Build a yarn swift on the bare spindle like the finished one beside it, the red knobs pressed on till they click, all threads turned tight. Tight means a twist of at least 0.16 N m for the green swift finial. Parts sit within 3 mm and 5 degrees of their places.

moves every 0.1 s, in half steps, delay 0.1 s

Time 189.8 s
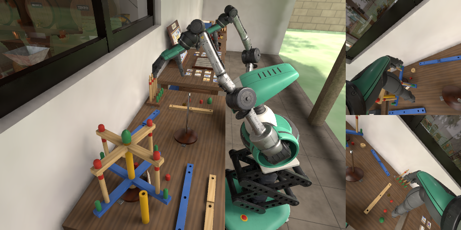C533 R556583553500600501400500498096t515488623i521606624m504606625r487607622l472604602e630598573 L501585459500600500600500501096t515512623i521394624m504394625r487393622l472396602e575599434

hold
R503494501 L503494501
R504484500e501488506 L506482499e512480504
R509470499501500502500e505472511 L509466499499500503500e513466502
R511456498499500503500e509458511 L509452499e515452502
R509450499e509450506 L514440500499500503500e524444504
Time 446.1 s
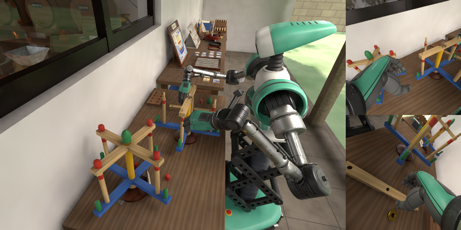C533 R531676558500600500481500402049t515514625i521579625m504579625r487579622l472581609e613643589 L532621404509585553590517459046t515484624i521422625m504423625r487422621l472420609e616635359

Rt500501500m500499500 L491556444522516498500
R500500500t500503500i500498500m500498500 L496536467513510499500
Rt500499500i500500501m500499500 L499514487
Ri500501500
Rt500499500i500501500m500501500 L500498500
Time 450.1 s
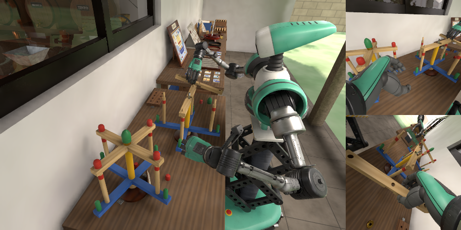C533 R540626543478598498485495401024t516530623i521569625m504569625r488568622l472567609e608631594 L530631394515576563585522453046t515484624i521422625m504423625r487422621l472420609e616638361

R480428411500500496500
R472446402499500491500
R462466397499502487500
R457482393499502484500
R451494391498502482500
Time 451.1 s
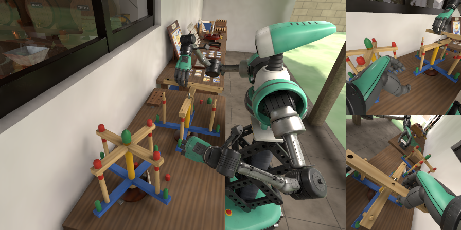C533 R521612492502600499482499402024t516530623i521569625m504569625r488568622l472567609e568615560 L530631394515576563585522453046t515484624i521422625m504423625r487422621l472420609e616638361

R484502470t499526490m501493498e488482481
hold
hold
R501498502
R500500500500502500500
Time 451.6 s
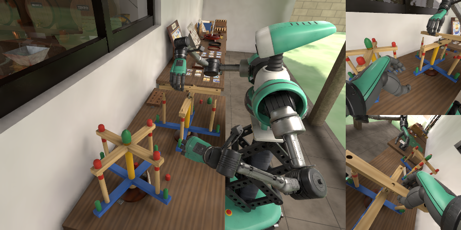C533 R518612487506600498482499402024t516529623i521569625m504569625r488569622l472567609e566613558 L530631394515576563585522453046t515484624i521422625m504423625r487422621l472420609e616638361

R502502499500504500500
R502506499499504503500
R503510501
R501512502500502500500
R500512500
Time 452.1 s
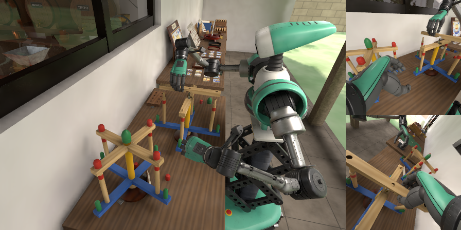C533 R519614486504600498480499402024t515529623i521569625m504569625r488569622l472567609e567615559 L530631394515576563585522453046t515484624i521422625m504423625r487422621l472420609e616638361

R500510500
R500510500
R500510500
R500510500
hold
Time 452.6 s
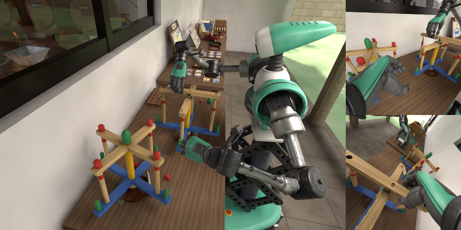C533 R518617486505600498479499402024t515529623i521569625m504569625r488569622l472567609e568617559 L530631394515576563585522453046t515484624i521422625m504423625r487422621l472420609e616638361

hold
hold
R502500499501498502500
R503500498502498503500
hold
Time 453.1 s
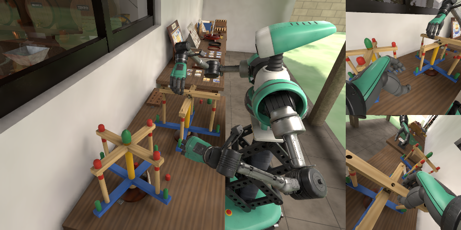C533 R519618486504600498480499402024t515529623i521569625m504569625r488569622l472567609e568617559 L530631394515576563585522453046t515484624i521422625m504423625r487422621l472420609e616638361

R502500499
hold
hold
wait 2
R499498503
R499502503499500498500
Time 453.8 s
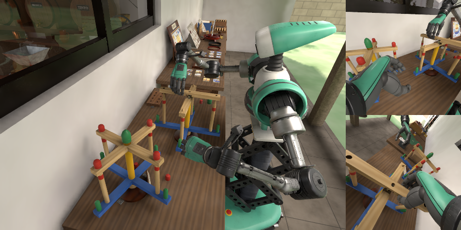C533 R519618486503600499480499402024t515529623i521569625m504569625r488569622l472567609e568617559 L530631394515576563585522453046t515484624i521422625m504423625r487422621l472420609e616638361

R500506500
R500510500
R500512500
R500512500
R501510502
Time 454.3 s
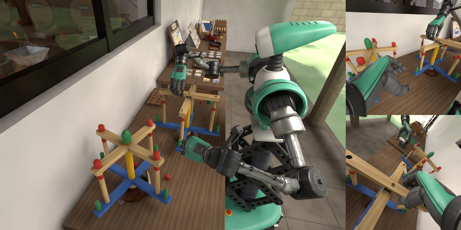C533 R518621486504600498480499402024t515529623i521569625m504569625r488569622l472567609e568619560 L530631394515576563585522453046t515484624i521422625m504423625r487422621l472420609e616638361

R501510502
R501510502
R498512501
R498512501
R500512500
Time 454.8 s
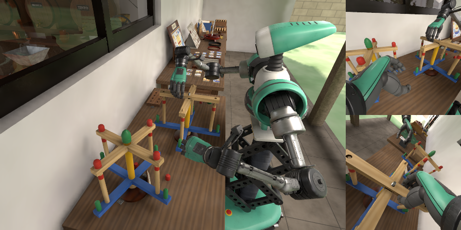C533 R518624486504600498480499402024t516530623i521569625m504569625r488569622l472567609e569620560 L530631394515576563585522453046t515484624i521422625m504423625r487422621l472420609e616638361

R500510500
R500510500
R498512501
R498498501
hold
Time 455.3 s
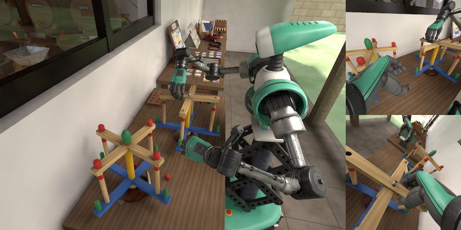C533 R519625486504600498480499402024t515529623i521569625m504569625r488569622l472567609e569621560 L531631394515576563585522453046t515484624i521422625m504423625r487422621l472420609e616638361

hold
hold
hold
hold
R499500503501502502500
R501498502502506503500
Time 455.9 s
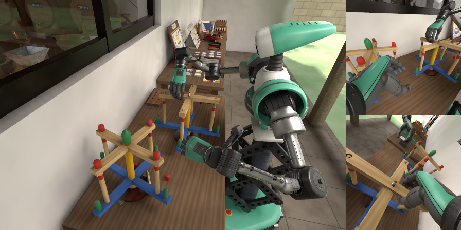C533 R519625486503600498480499402024t516529623i521569625m504569625r488569622l472567609e569621561 L530631394515576563585522453046t515484624i521422625m504423625r487422621l472420609e616638361

R501498502503506505500
R498498501502504503500
Rt501526490r499496499
R499500498
hold
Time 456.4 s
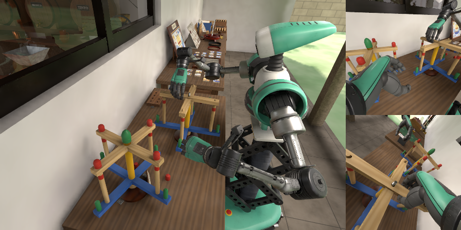C533 R519625486501600500477500403024t516529623i521569625m504569625r487569622l472567609e570621561 L531631394515576563585522453046t515484624i521422625m504423625r487422621l472420609e616638361

R500500500
hold
R501500502
hold
R499498503
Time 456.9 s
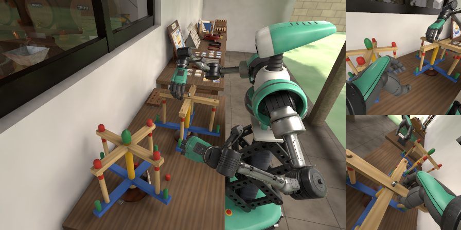C533 R519625487501600500477500403024t516529623i521569625m504569625r487568622l472567609e570621561 L530631394515576563585522453046t515484624i521422625m504423625r487422621l472420609e616638361

R497498502
hold
R497500499
R499504498
R500508500
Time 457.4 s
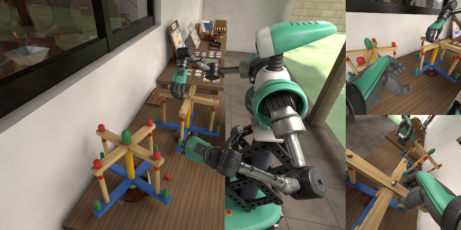C533 R519625487501600500477500403024t516529623i521569625m504569625r487568622l472567609e570621561 L531631394515576563585522453046t515484624i521422625m504423625r487422621l472420609e616638361

R500510500
R500510500
hold
hold
hold
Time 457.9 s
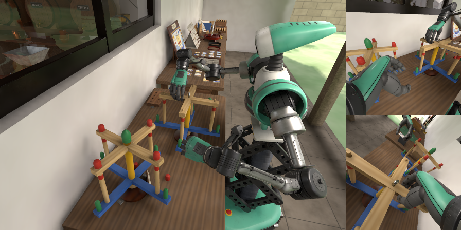C533 R519627486501600500477500403024t516529623i521569625m504569625r486568622l472567609e570622562 L530631394515576563585522453046t515484624i521422625m504423625r487422621l472420609e616638361

hold
Rt500515496i500491498m500496499r501498499
Rt500501500i500499500m500499500r500499500
Rt500499500i500501500m500501500r500501500l500501500
Rt500499500i500502500m500502500r500502500l500502500
Rr500502500
hold
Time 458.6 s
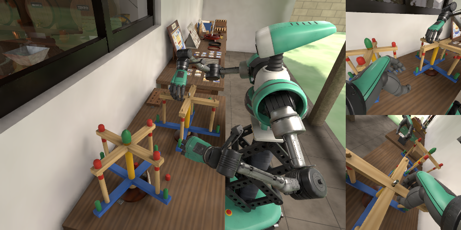C533 R518627486501600500477500403029t516527624i521571625m504571625r487571622l472569609e570622562 L530631394515576563585522453046t515484624i521422625m504423625r487422621l472420609e616638361

R500490500t500494500i500505500m500505500r500505500l500507500
R500470500t499488500i500508500m500508500r500507500l500511500
R500452500t499490500i500507500m500507500
R500448500i500502500m500502500r501503500
R500460500
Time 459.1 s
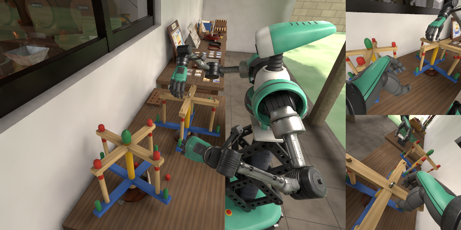C533 R518619486501600500477500403046t515517624i521578625m504578625r487577622l472579609e569618560 L530631394515576563585522453046t515484624i521422625m504423625r487422621l472420609e616638361

R500480500
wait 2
Rl501500500
Rt500498501i500504501m500501501
Rt500490502i501513502m500508502r500489496l501495500
Rt500480501i502519501m501518501r501472480l503478493
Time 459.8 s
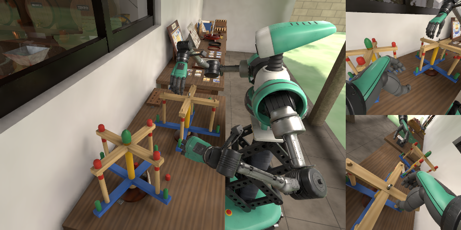C533 R518617486501600500477500403058t515510625i521586627m504582626r488571620l473577609e568616560 L530631394515576563585522453046t515484624i521422625m504423625r487422621l472420609e616638361

Rt500476499i503523498m502525500r502463457l506461474
Rt500481497i502517497m502521498r502475452l505467458
Rr501491465l503483459
Ri500503499l500497476
Rl500500491
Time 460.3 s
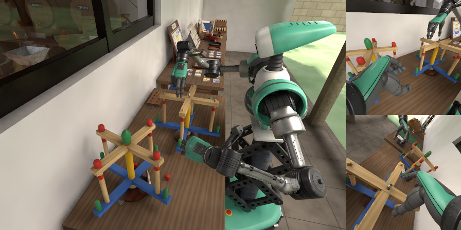C533 R518617486501600500477500403096t515488623i524606624m506606625r490540567l478539563e568617560 L530631394515576563585522453046t515484624i521422625m504423625r487422621l472420609e616638361

Rm500501500l501500498
Rl501500498
hold
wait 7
R507492526498510501500t500504501i500496501m500495500
R515486554497520502500t500509502i500494501m500496500
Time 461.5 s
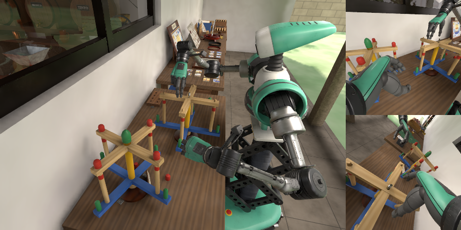C533 R519617488501600499474500403096t515488623i524605624m506606625r490540567l479539560e569617561 L530631394515576563585522453046t515484624i521422625m504423625r487422621l472420609e616638361

R524482584495530503500t500511502i500492501m500492501
R530482601495538503500t500511501i500492500m500492500
R529488611495542503500t500512500i500489500m500488500
R528498612495544503500t500510500i500488500m500488500
R527514611497544502500t500511500i500488500m500488500
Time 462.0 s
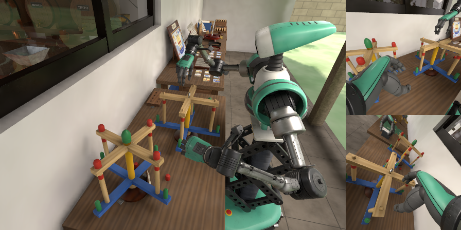C533 R525614513496600495444493417070t515506625i523589625m506591625r490540567l479539560e584622581 L530631394515576563585522453046t515484624i521422625m504423625r487422621l472420609e616638361

R523528608498544501500t500506500i500488500m500488500
R517546603500542500500t500505500i500495500m500490500e600512565
R513560596502540499500t500503500i500495500m500495500
R509574586501538497500t500503500m500497500
R505582577502536496500t500503500
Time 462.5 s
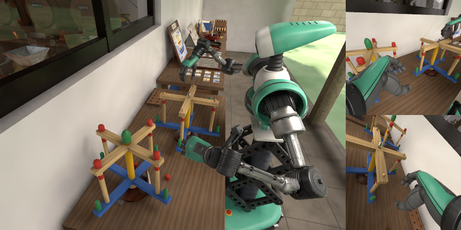C533 R530629541494600496416493447049t515514625i523578625m506578625r490540567l479539560e609625597 L530631394515576563585522453046t515484624i521422625m504423625r487422621l472420609e616638361

R501590570503532498500m500498500r500500499
R498594565503530498500t501512498i500493499m500493498r500500498l500500498
R498596565502530496500t500503500i500498500m500499500r500500499l501500500
R500594564502532496500t500499500i500501500m500502500r500500501l500500501
R500594564502532496500m500504501r500500501l500500501
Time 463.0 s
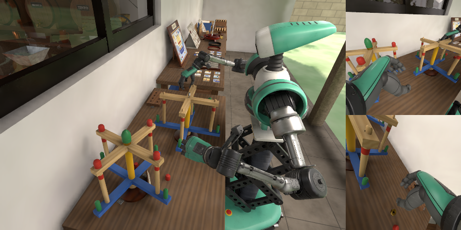C533 R529651556496600498405496469041t515519624i523575625m506575625r490540566l479539559e627625601 L530631394515576563585522453046t515484624i521422625m504423625r487422621l472420609e616638361

R499594562502530496500t500497500
R499594562502530496500
R499590559503528498500
R498572550502524499500
R499552536502518499500
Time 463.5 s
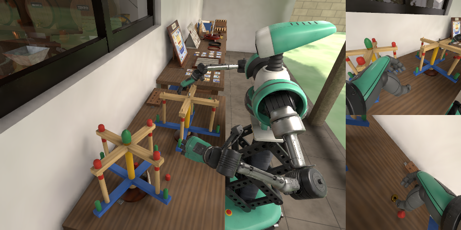C533 R529674572499600500400499494046t515516624i523577625m506577625r490540566l478539560e634626601 L530631394515576563585522453046t515484624i521422625m504423625r487422621l472420609e616638361

R500528519
R501510506500504500500
hold
hold
hold
hold
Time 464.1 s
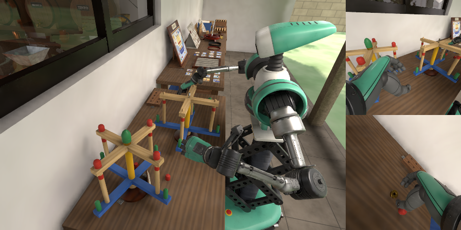C533 R529677574499600500400499499046t515516624i523577625m506577625r490540566l478539560e635626601 L530631394515576563585522453046t515484624i521422625m504423625r487422621l472420609e616638361

R498522497
R499546494502498499500t500503500i500498500m500497500
R500558496i500499500m500499500
R499548498500500500500t501508500i500497500m500497500r500501498l501500499
R500530500t500500501i501500500m501500500r500501500l501500500
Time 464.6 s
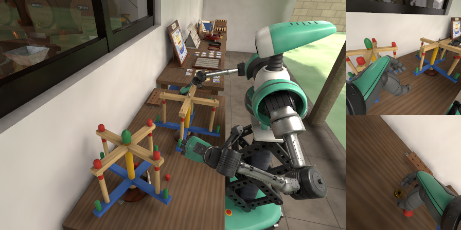C533 R529687573500600500400500498041t515520624i523576625m506575625r490540566l479539559e634631599 L530631394515576563585522453046t515484624i521422625m504423625r487422621l472420609e616638361

Rt500504500i500497500m500497500r500500499
Rt500499500i500498500m500498500r500500501
Rt500504499
Rt500508498i500497499m500497499r500500498l500500498
Rt500504500i500496500m500496500r500500501l499500500
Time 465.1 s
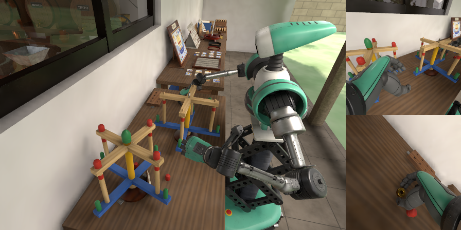C533 R529689573500600500400500499033t515524624i524572625m506572625r490540566l479539559e634632599 L530631394515576563585522453046t515484624i521422625m504423625r487422621l472420609e616638361

Rt500502500m500496500r500500501l500500501
Rt500501501i500497501m500496501r500500501l500500501
Rt500502500i500496500m500496500
Rt500503500i500495500m500496500
Ri500498499m500498499
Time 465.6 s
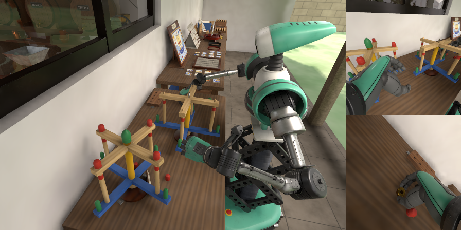C533 R529689573500600500400500499025t515527624i524567625m506567625r490540566l478539560e634632599 L530631394515576563585522453046t515484624i521422625m504423625r487422621l472420609e616638361

Rt500508498i499498499m500497499r500500497l501501498
Rt501512497i499496499m500496498
R500498500r500500497l501501497
R499488498t501511497i500494499m500494498r500500497
R499476498m500493498r500500497l500500498
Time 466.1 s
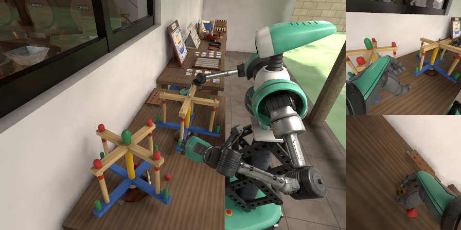C533 R529687573500600500400500499022t516529624i524566625m506567625r490540562l479540556e634631599 L530631394515576563585522453046t515484624i521422625m504423625r487422621l472420609e616638361

R500468500r500500497l500500498
R502470499t500511497r500500497l500500498
R500482500
R500492500r500501497l500501498
hold
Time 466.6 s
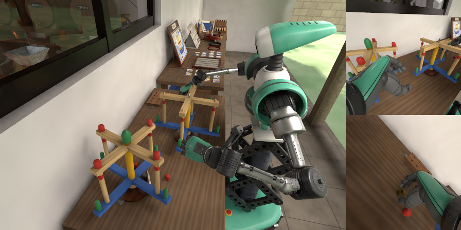C533 R529682573500600500400500499022t515529624i524566625m507566625r490541558l478541553e634629600 L530631394515576563585522453046t515484624i521422625m504423625r487422621l472420609e616638361

hold
R502478487496500498500t501511497r500501499l500501498
R503452475491502496500
R503426460487504494500
R506412449484504493500r499501499
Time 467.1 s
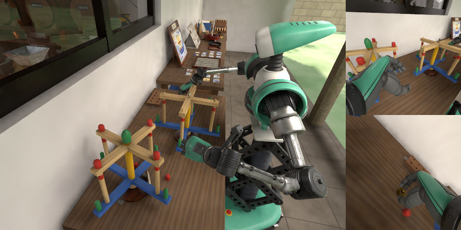C533 R529674568502600495400502500022t516529624i524566625m507566625r490542557l478542551e633628600 L530631394515576563585522453046t515484624i521422625m504423625r487422621l472420609e616638361

R506402445481504493500
R507400446480504494500
R507402446480504494500e464494499
R506402445481504493500
R506402445481506493500
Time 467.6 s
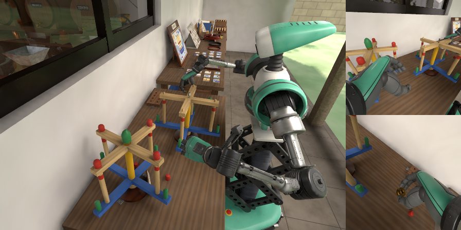C533 R531649554507597478400508503022t516529624i524566625m507566625r489542556l478542551e624627600 L530631394515576563585522453046t515484624i521422625m504423625r487422621l472420609e616638361

R507400444480506494500
R507402444480506494500
R507402444481504493500
R504406439484502493500
R502412431488498496500
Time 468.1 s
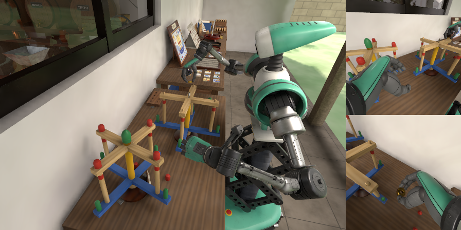C533 R533623538511592463401514506022t516529624i524566625m507566625r489542556l478542551e608626596 L530631394515576563585522453046t515484624i521422625m504423625r487422621l472420609e616638361

R499422418494492499500
R497432408501486502500
R495450397508478505500e421450460
R492468389515472509500e425446452
R489486384523466514500e425456441
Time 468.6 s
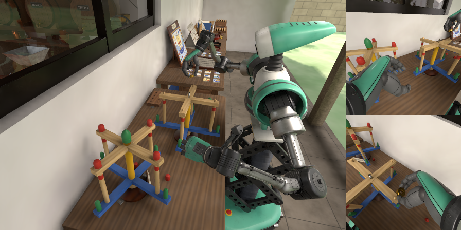C533 R533608514515594468401512491022t516529624i524566625m507566625r489542556l478542551e586616585 L530631394515576563585522453046t515484624i521422625m504423625r487422621l472420609e616638361

R486502384528464518500
R484518387530462521500
R487522395526462524500
R490522416521470522500
R494516440515478517500
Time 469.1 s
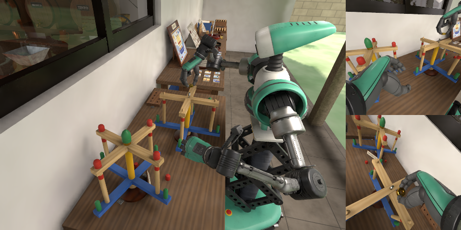C533 R529612488503600496407501462022t516529624i524566625m507566625r489542556l478542551e571609568 L530631394515576563585522453046t515484624i521422625m504423625r487422621l472420609e616638361

R495510470508488509500
hold
hold
hold
R501502502
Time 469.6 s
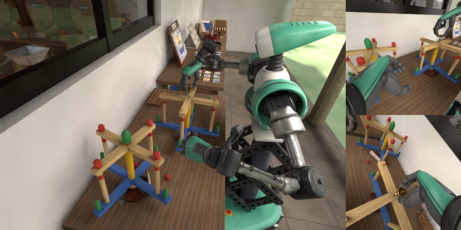C533 R528613484500600499410499457022t516529624i524566625m507566625r489542556l478542551e569609565 L530631394515576563585522453046t515484624i521422625m504423625r487422621l472420609e616638361

R502506499
R500510500
R500510500
R501512502
R501512502
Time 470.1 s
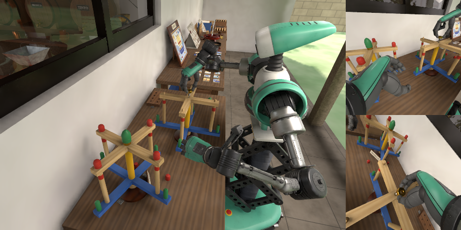C533 R528616484499600499410499457022t516529624i524566625m507566625r489542556l478542551e570611566 L530631394515576563585522453046t515484624i521422625m504423625r487422621l472420609e616638361

R500512500
R500512500
R500510500t500507498i499496499m500495498r500501499
R501510502
R501510502
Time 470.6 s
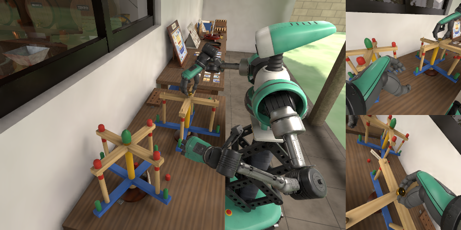C533 R528619484500600499410499457022t516528624i524566625m507566625r490543556l478542551e570612567 L530631394515576563585522453046t515484624i521422625m504423625r487422621l472420609e616638361

R498512501m499496499
R498512501
R500512500
R501510502
R501510502
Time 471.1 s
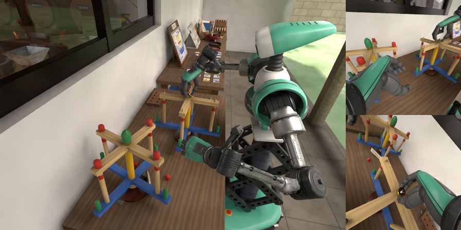C533 R528622484500600499410499457022t516529624i524566625m506566625r490543556l478542551e571614567 L530631394515576563585522453046t515484624i521422625m504423625r487422621l472420609e616638361

R501508502
R498506501t499509498m500495498
R498502501t499508498m500496498
hold
Rt499509498m500496499
Rt500505499i499498499m500498499
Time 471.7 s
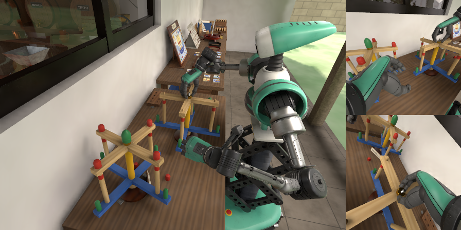C533 R528623484500600499410499457022t516528624i524566625m506566625r490543556l478542551e571615567 L530631394515576563585522453046t515484624i521422625m504423625r487422621l472420609e616638361

Rt501500500i500499500m500499500
Rt500499500i500501500m500501500
Rt500498500i500502500m500502500
Rt499498500i500502500
Rm500502500
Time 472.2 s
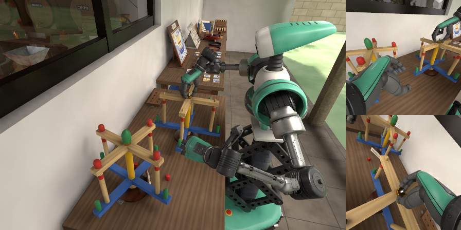C533 R528623484500600499410499457027t516526624i524568625m506568625r490543556l478542551e571615567 L530631394515576563585522453046t515484624i521422625m504423625r487422621l472420609e616638361

R500486500t499495500i500505500m500505500r500499501l500500501
R503460501t499491500i500509500m500509500r500498504l500498504
R516440514500496500500t499495500i500505500m500505500l500499503
R538438538499488498500t499494500i500505500m500505500r500499507l501499504
R560450562498482497500t500496500i500503500m500503500r500499505
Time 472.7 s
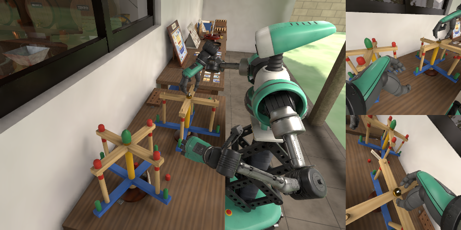C533 R531613487500600499411499454041t515519624i524575625m506575625r490541560l478541554e571611569 L530631394515576563585522453046t515484624i521422625m504423625r487422621l472420609e616638361

R574462574496478498500r500500504l501498504
R581472581498476497500i500502500m500502500r500500502e556508571
R582474583497476495500t500499500r500500502l501499503
R581474581499476494500t500498500i500501500m500501500
R581476581499474494500e579494571
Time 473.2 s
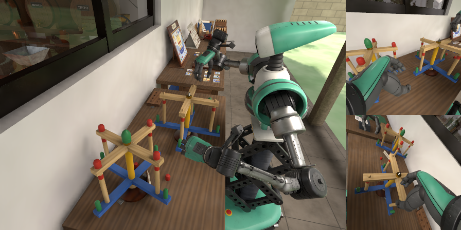C533 R552605507503600497422500437048t515515624i524578625m506579625r490540565l479539559e586613586 L530631394515576563585522453046t515484624i521422625m504423625r487422621l472420609e617638361

R579480585497470495500i500502500m500501500r500500501l500500501e594494571
R577486589496464498500
R569502589496456500500
R555518588492450503500
R536534581489446505500e589556515
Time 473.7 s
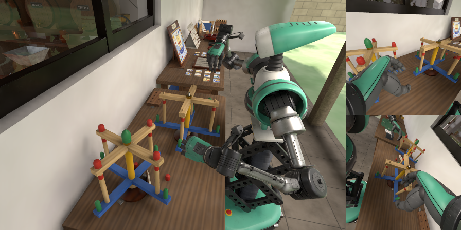C533 R570604529504600494448497415051t515514624i524580625m506580625r490540566l479539560e612617600 L530631394515576563585522453046t515484624i521422625m504423625r487422621l472420609e616638361

R520548570488444507500e568562500
R507564564488446507500e563552496
R500578568488452507500e568538495
R499588571490464506500e571532493
R505592572495482503500e577524495
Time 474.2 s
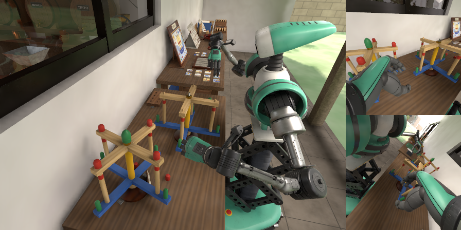C533 R572620546501599483489483402051t515514624i524580625m506580625r490540566l479539560e630630599 L530631394515576563585522453046t515484624i521422625m504423625r487422621l472420609e616638361

R507596568501500502500e582518491
R508596566506514501500e577532480
R510596565510526501500e578534470
R512598565513536499500e574540461
R511596564515540498500
